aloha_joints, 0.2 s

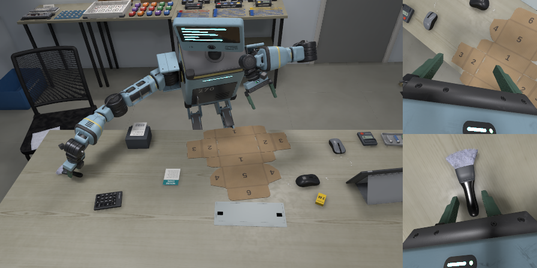R joints 103 68 -72 33 -118 84 -90, 410 -822 30, -23 -34 -91, -84 54 1, 50. L joints 152 34 -90 125 -86 108 -87, 440 167 277, 41 30 -86, 16 -95 -26, 110. Torso joints 316. Base. Camera 1590 -341 1169, -74 12 -66, 21 97 -6
[2.660, 0.590, -1.566, 2.179, -1.493, 1.880, -1.515, 1.00, 1.801, 1.185, -1.253, 0.583, -2.060, 1.458, -1.574, 0.45, 0.316, 0.000, 0.000, 0.000]

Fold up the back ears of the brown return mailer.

[2.660, 0.589, -1.567, 2.177, -1.493, 1.881, -1.517, 1.00, 1.919, 1.219, -1.250, 0.634, -2.123, 1.567, -1.599, 0.45, 0.316, 0.000, 0.000, 0.000]
